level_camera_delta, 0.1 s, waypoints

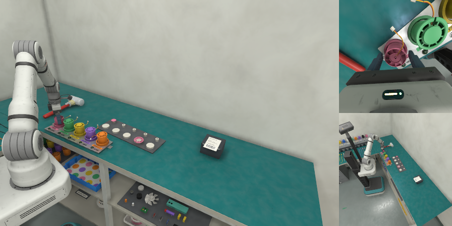R -665 752 1182, 0 100 0, 49 0 -87, 72. Base. Camera 807, 3 48 87, 100 -7 0

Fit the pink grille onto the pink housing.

R501481499501499499500 B501500500
